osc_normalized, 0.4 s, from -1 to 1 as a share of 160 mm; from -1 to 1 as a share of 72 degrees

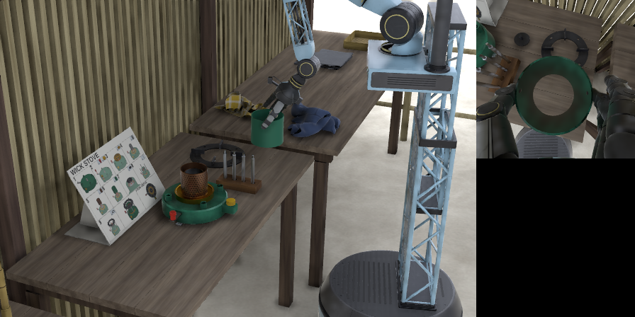R 558 -108 223, 57 -3 -82, -4 -100 1, 128, tips 0 -79 176, 30 98 175, 0 72 178, -30 97 175. Base. Camera 247 2767 1420, 14 -89 -43, -99 -15 0

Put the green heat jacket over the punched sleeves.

[0.222, 0.398, 0.327, -0.002, 0.000, 0.070, -0.49, 0.000, 0.000, 0.000, 0.000, 0.000, 0.000, 0.000, 0.000, 0.000, 0.000, -0.014, 0.009, 0.000, 0.000, 0.000]
